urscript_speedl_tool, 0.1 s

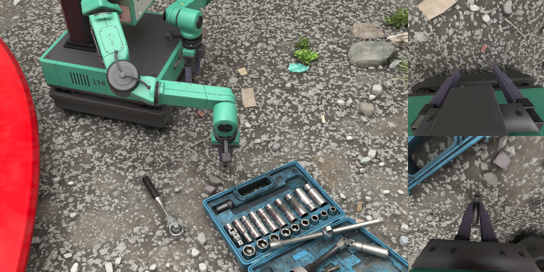R 42 1077 1012, 2 97 26, -100 0 9, 15. L -61 995 1319, 0 100 0, -29 0 -96, 80. Camera 1132, -2 70 72, 100 2 0

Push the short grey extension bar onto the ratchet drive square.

speedl(in_tool([0.012, 0.007, -0.012, -0.05, 0.21, 0.06]), a=5) # right
rq_move(255) # right
speedl(in_tool([0.000, 0.000, 0.000, 0.00, 0.00, 0.00]), a=5) # left
rq_move(0) # left
